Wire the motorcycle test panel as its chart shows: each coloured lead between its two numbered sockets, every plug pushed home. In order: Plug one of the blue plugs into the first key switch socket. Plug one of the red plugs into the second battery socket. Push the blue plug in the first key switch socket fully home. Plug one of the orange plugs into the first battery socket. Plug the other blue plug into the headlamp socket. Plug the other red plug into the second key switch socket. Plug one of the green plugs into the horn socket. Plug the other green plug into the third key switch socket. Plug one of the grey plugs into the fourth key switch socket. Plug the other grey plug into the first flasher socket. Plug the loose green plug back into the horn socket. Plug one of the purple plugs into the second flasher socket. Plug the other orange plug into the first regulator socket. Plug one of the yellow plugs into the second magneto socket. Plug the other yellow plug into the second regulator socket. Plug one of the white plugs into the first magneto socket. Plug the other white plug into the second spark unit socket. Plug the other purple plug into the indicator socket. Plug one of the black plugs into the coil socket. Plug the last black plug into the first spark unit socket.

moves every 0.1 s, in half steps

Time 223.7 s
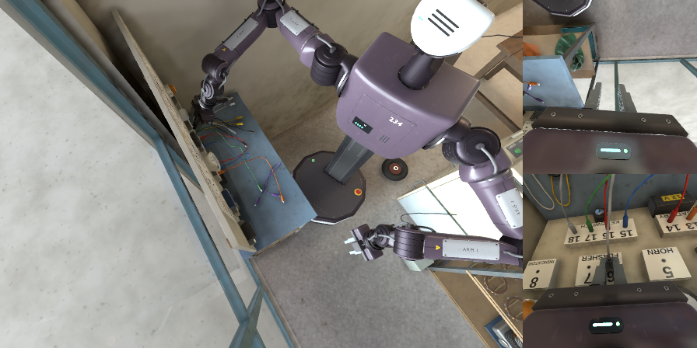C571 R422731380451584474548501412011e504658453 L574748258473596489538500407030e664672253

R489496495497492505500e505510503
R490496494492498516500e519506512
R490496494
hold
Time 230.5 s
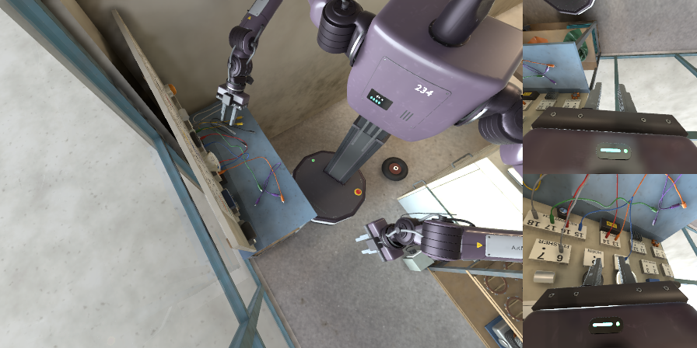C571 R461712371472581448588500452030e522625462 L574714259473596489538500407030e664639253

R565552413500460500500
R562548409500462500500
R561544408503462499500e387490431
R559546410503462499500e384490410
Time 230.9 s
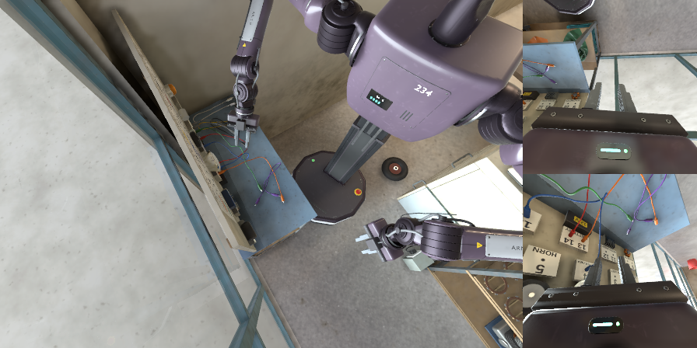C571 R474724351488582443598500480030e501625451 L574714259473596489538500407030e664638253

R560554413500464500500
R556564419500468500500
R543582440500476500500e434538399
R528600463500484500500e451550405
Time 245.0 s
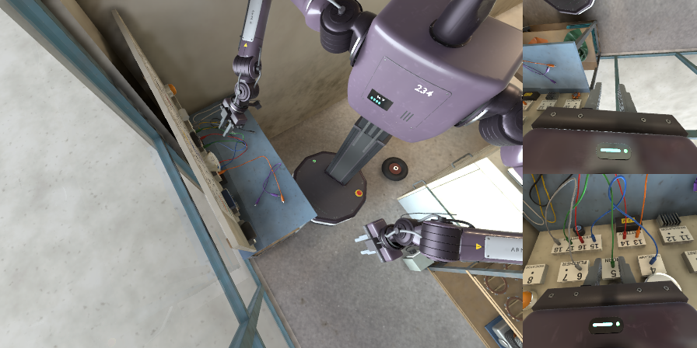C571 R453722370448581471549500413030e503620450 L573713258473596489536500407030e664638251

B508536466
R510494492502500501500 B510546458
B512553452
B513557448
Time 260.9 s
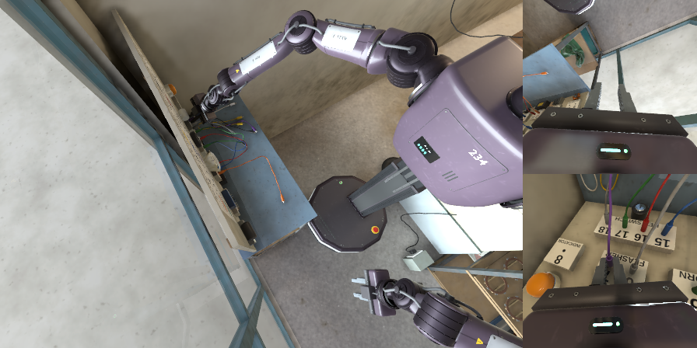C571 R416731390431573499542539419011e526640404 L565714227471596499503500400030e648638190

R492492490504510491500
R492492490504502489500
R491492492504492491500
R491492494503486497500
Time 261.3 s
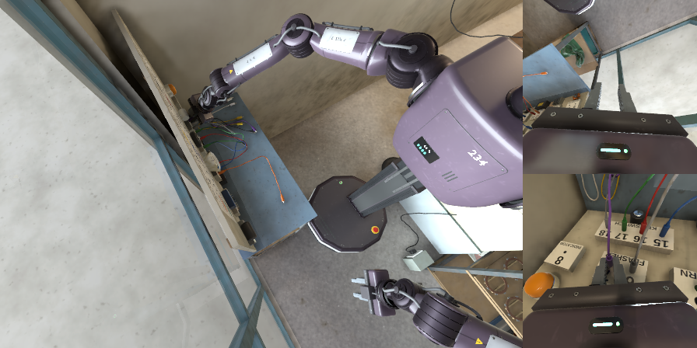C571 R416730390439579504545539419011e523639400 L565714227471596499503500400030e648638190

R491494494497490505500
R491496492493496515500
R491496492493500513500
hold
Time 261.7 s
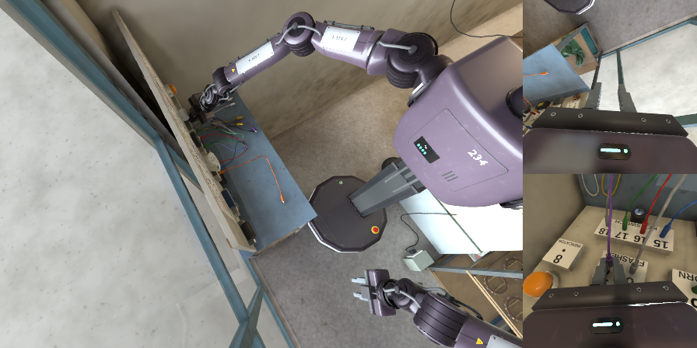C571 R415731390436576500546539420011e525639402 L565713227471596499503500400030e648638190

hold
R499494496
R506494501
R508494502
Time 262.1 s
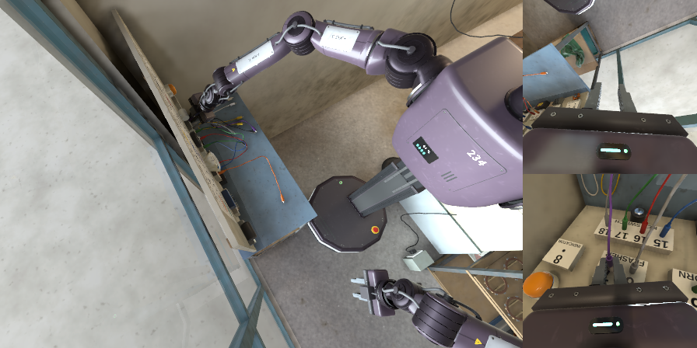C571 R415731390435576500546539420011e525639404 L565714227471596499503500400030e648638190

hold
R506494499
hold
R506494499500500502513
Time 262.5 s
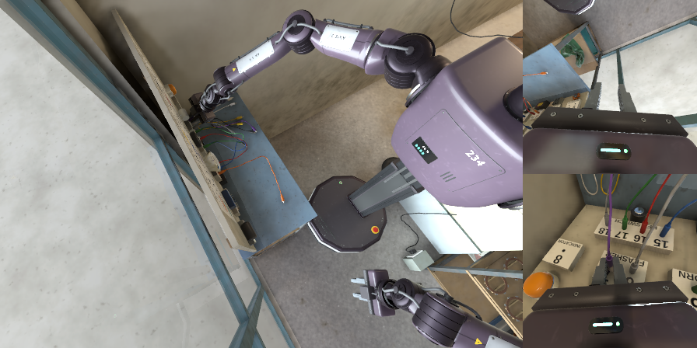C571 R415731390435576499546539420011e526639404 L565714227471596499503500400030e649638190

hold
hold
hold
hold
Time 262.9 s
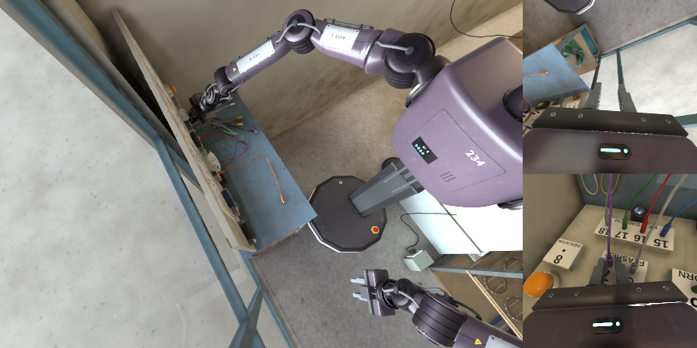C571 R416730390434575499546539420024e526639405 L565714227471596499503500400030e649638190

hold
R506496499
R520484502
R542470503500498500506
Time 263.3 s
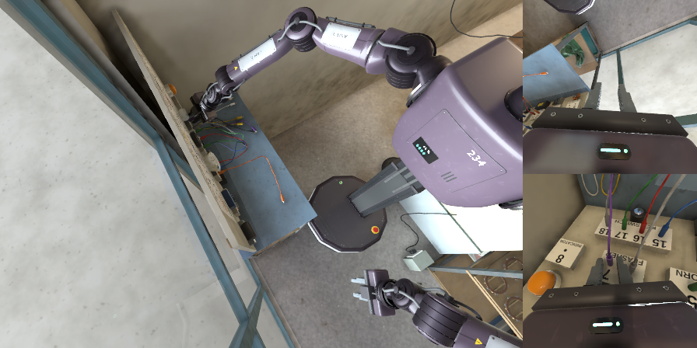C571 R418729390434575499546539420024e527637407 L565714227471596499503500400030e649638190

R575472495498490500500
R598486480495480497500
R608510464493470494500
R608528452491464494500
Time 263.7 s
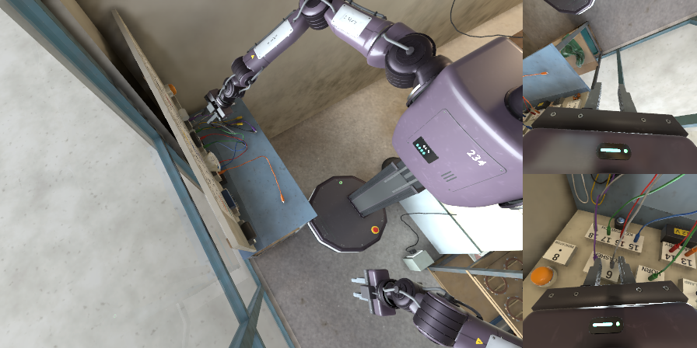C571 R434726388436576491554537424030e538630419 L565714227471596499503500400030e649638190

R607538447491462492500
R605538449492462490500
R605538447492462490500
R606540445494462491500
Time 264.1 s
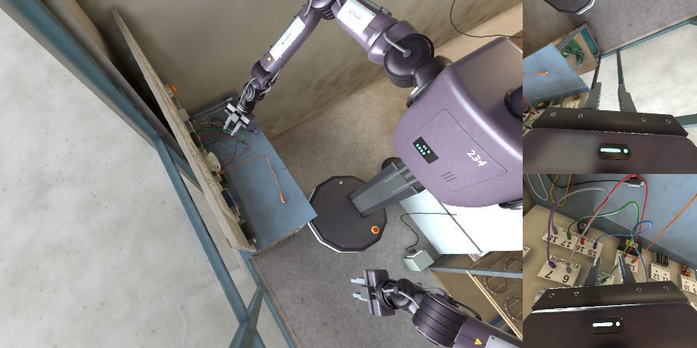C571 R459735375448579467578527443030e544627423 L565714227471596499503500400030e648638190

R602542442494462491500
R597544437494462489500
R591548429494460489500
R585550426496460489500
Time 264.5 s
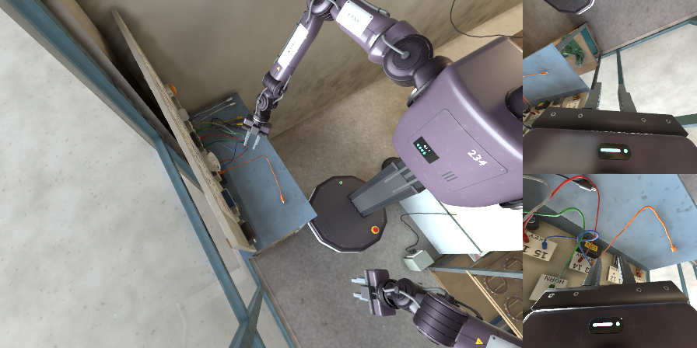C571 R478744363464581453591520464030e542629422 L565714227471596499503500400030e648638190

R580554423497460487500e464534468
R574556422499460487500
R566554420498460489500
R572558421501460488500
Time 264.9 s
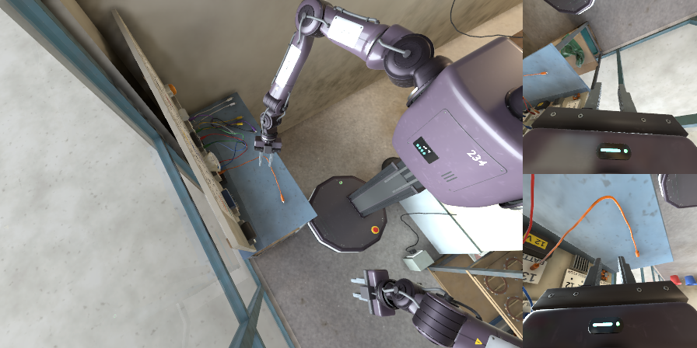C571 R497758343491582443600509498030e534638414 L565714227471596499503500400030e648638190

R569556417501462488500
R563554417503464488500
R549544423502474492500e466542429
R535530430501486496500
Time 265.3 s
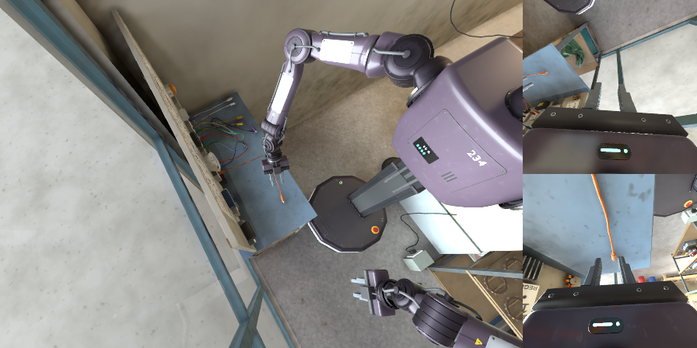C571 R508769327511582444598501522030e526649399 L565714227471596499503500400030e649638190

R523518448
R515510468
R507504485
hold
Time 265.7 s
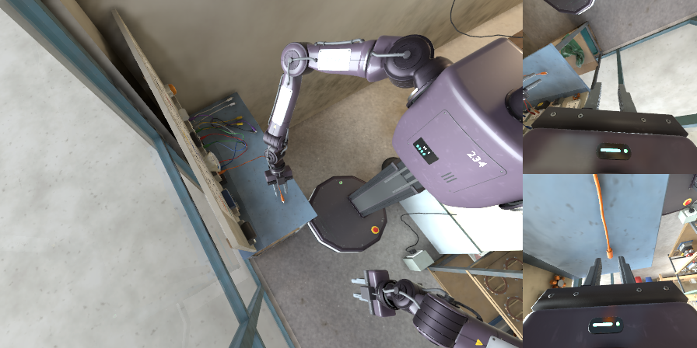C571 R513773317514582444597500525030e525653394 L565714227471596499503500400030e649638190

hold
hold
hold
hold
R500498502
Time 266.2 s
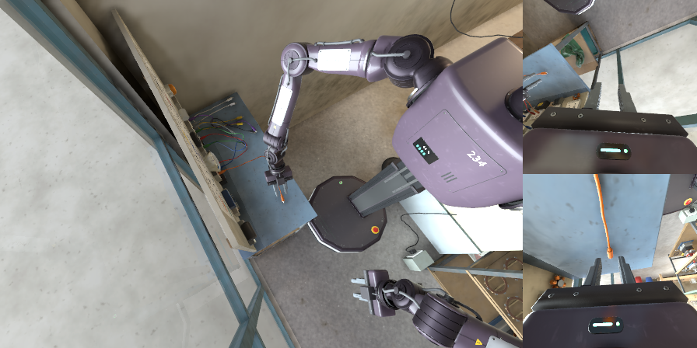C571 R513773317514582444597500525030e525653394 L565714227471596499503500400030e649638190

hold
hold
hold
R507514487500498500500
R509530475
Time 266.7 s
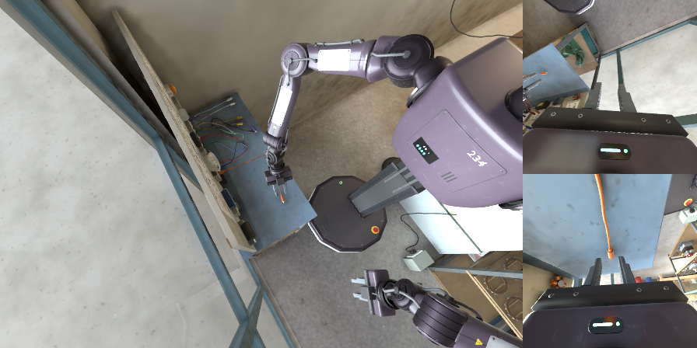C571 R513774316515582444597500526030e524654393 L565714227471596499503500400030e649638190

R509534479500498500500
R504528493
R502516498
hold
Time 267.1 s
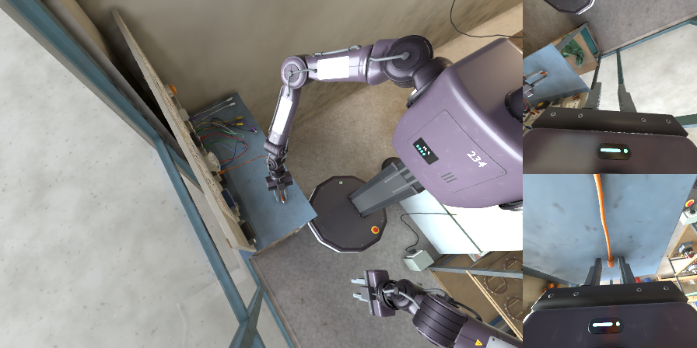C571 R513780313515582445596500527030e525659388 L565714227471596499503500400030e649638190

hold
R502500500500500500470
hold
hold
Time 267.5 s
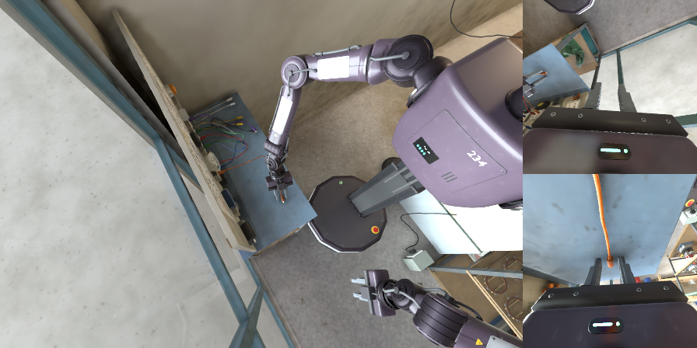C571 R513780313515582445596500527030e525659388 L565714227471596499503500400030e649638190

hold
hold
hold
hold
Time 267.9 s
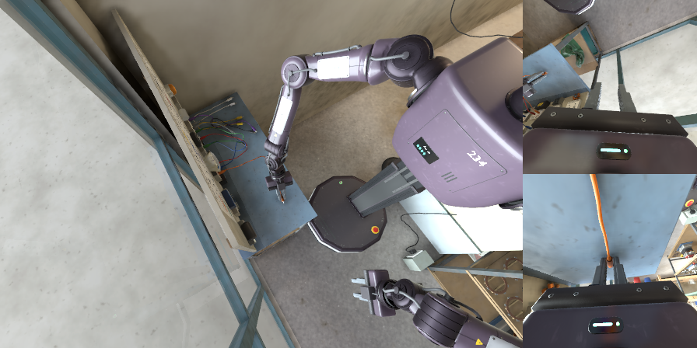C571 R514780313515582445596500527011e525659388 L565714227471596499503500400030e649638190

hold
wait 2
R502472502
R497442505500504500500
R485420505500522500500
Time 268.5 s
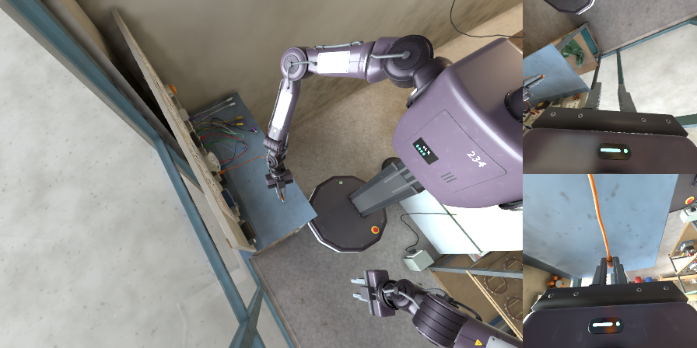C571 R513774314514582445597500526011e524655392 L565714227471596499503500400030e649638190

R472410504500542500500e508448557
R463416502500556500500
R458430497500562500500
R454442496500566500500
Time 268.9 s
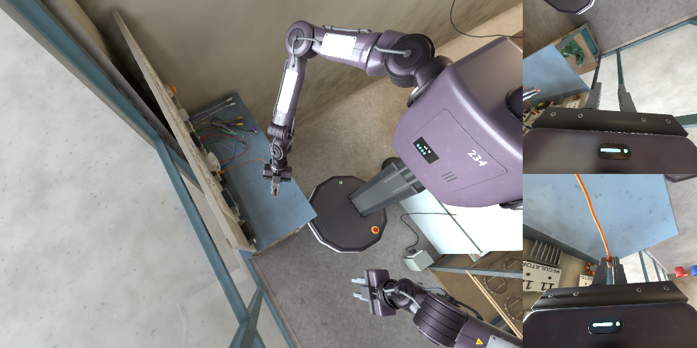C571 R504755314489582444598500480011e528645404 L565714227471596499503500400030e649638190

R451448498498566500500
R449460499498566502500
R443472498500566502500
R437492497500566500500e484518470
